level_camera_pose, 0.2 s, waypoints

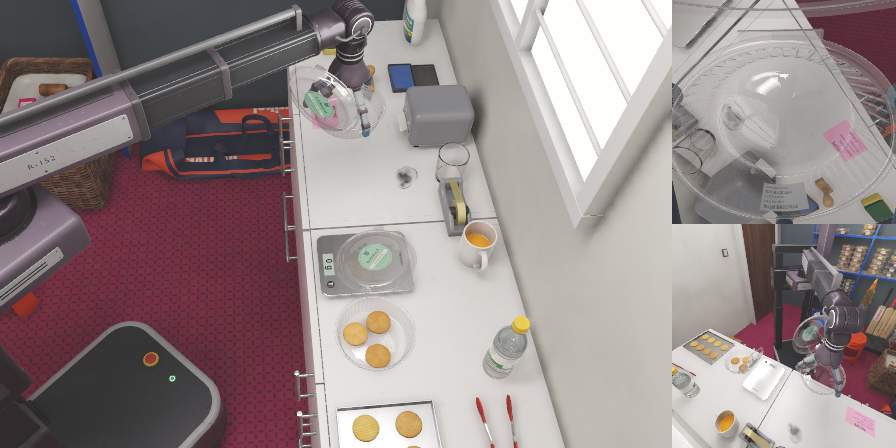R 61 1077 1088, 1 100 -1, -45 1 89, 142, tips 0 -92 139, 80 46 139, -80 46 139. Camera 1337, 3 82 57, 100 -3 0
R515769522501600499455501589142t500500500i500500500m500500500

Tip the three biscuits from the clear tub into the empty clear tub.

R515769523500600500455500589142t499510504i486493506m518489508
